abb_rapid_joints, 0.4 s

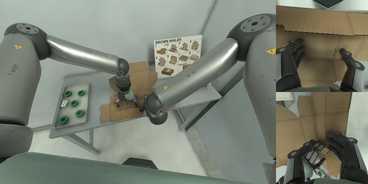R joints 108 3 -127 128 -61 -47 14, 471 0 73, 64 19 -74, -71 -22 -67, 34, tips 0 -28 145, 23 22 145, 0 24 146, -23 25 146. L joints 102 24 -123 105 -60 4 96, 492 124 19, 1 -1 -100, -30 95 -1, 100, tips 0 60 145, 23 -59 147, 0 -58 147, -23 -58 147. Torso joints 698. Base. Camera 126 8 619, 62 7 -78, 12 -99 0
T_ROB_R: MoveAbsJ [107.8,2.9,-126.8,127.7,-60.9,-46.9,14.3], vmax, fine, tool0;
T_ROB_R: g_MoveTo 34.1;
T_ROB_R: Set_thumb [0.0,-27.9,145.4];
T_ROB_R: Set_index [23.0,22.1,145.3];
T_ROB_R: Set_middle [0.0,23.9,145.9];
T_ROB_R: Set_ring [-23.0,24.8,145.7];
T_ROB_L: MoveAbsJ [102.5,24.5,-123.2,104.8,-59.7,3.5,95.9], vmax, fine, tool0;
T_ROB_L: g_MoveTo 100.1;
T_ROB_L: Set_thumb [0.0,60.2,144.9];
T_ROB_L: Set_index [23.0,-58.6,146.5];
T_ROB_L: Set_middle [0.0,-57.6,146.7];
T_ROB_L: Set_ring [-23.0,-57.8,146.6];
Set_torso [697.7];
Set_base [0.0,0.0,0.0];

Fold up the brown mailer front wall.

T_ROB_R: MoveAbsJ [107.0,3.7,-127.3,125.8,-58.8,-47.1,11.2], vmax, fine, tool0;
T_ROB_R: g_MoveTo 35.3;
T_ROB_R: Set_thumb [0.0,-28.1,145.3];
T_ROB_R: Set_index [23.0,26.4,146.5];
T_ROB_R: Set_middle [0.0,25.5,146.6];
T_ROB_R: Set_ring [-23.0,21.0,145.4];
T_ROB_L: MoveAbsJ [100.9,26.0,-123.8,105.2,-57.1,1.8,94.2], vmax, fine, tool0;
T_ROB_L: g_MoveTo 85.4;
T_ROB_L: Set_thumb [0.0,47.2,145.9];
T_ROB_L: Set_index [23.0,-53.3,147.4];
T_ROB_L: Set_middle [0.0,-56.6,146.7];
T_ROB_L: Set_ring [-23.0,-57.7,146.9];
